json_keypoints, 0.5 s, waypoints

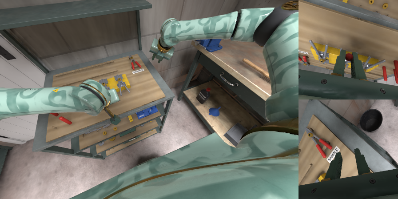R 630 -254 126, 50 3 -87, -52 -79 -33, 29. L 451 61 100, 53 1 -85, -8 100 -4, 14. Base. Camera 156 -25 483, 52 -20 -83, -36 -93 0
{"right": {"points": [569.9, -258.1, 229.5, 642.2, -234.9, 133.5, 617.0, -273.7, 117.6]}, "left": {"points": [387.8, 60.0, 201.7, 450.0, 77.5, 99.2, 452.8, 43.9, 100.7]}, "base": [0.0, 0.0, 0.000]}

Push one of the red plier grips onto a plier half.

{"right": {"points": [569.9, -258.3, 229.3, 642.3, -235.0, 133.3, 617.1, -273.8, 117.4]}, "left": {"points": [342.7, -73.4, 123.1, 444.5, -52.8, 62.2, 449.3, -71.6, 67.1]}, "base": [0.0, -0.1, 0.000]}
